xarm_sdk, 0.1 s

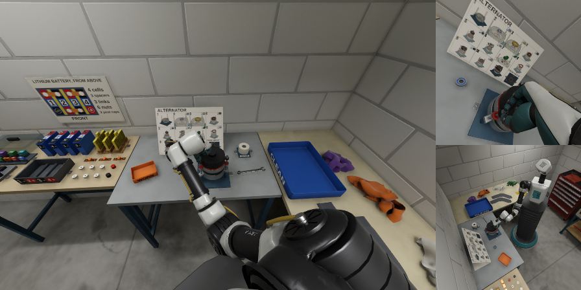R 526 -296 183, 0 0 -100, 71 -70 0, 2, tips 15 34 124, 16 58 126, 6 43 72, -10 40 64, -21 39 58. Base. Head -37 41. Camera 60 -53 733, 60 -45 -66, -60 -80 0
arm.set_servo_cartesian([525.7, -296.3, 183.4, 180.0, 0.2, 45.2])
arm.set_gripper_position(15)
arm.move_thumb(15.2, 34.0, 124.3)
arm.move_index(16.2, 57.9, 125.5)
arm.move_middle(6.3, 43.5, 71.6)
arm.move_ring(-9.7, 40.1, 64.0)
arm.move_little(-21.2, 39.0, 57.6)
base.move(0.0, 0.0, 0.0)
head.move(-37.0, 41.4)

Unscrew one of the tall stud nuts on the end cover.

arm.set_servo_cartesian([526.3, -296.6, 183.7, 180.1, 0.1, 74.3])
arm.set_gripper_position(0)
arm.move_thumb(15.7, 41.9, 121.8)
arm.move_index(17.0, 51.7, 123.6)
arm.move_middle(6.3, 43.5, 68.7)
arm.move_ring(-9.7, 40.1, 61.1)
arm.move_little(-20.5, 39.5, 56.0)
base.move(0.2, 0.2, 0.0)
